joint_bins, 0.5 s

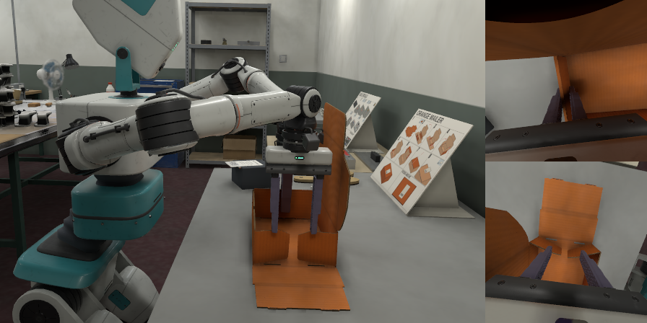R joints 112 45 -102 93 -74 94 -45, 483 -239 85, 0 0 -100, -100 -4 0, 69. L joints 119 5 -119 79 -57 78 -116, 476 25 42, -1 9 -100, 4 -100 -9, 17. Torso joints 210. Base. Camera 418 -1121 421, -5 97 -22, 100 6 2

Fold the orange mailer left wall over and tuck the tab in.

128 128 128 128 128 128 128 134 128 127 128 127 128 129 128 17 128 128 128 128
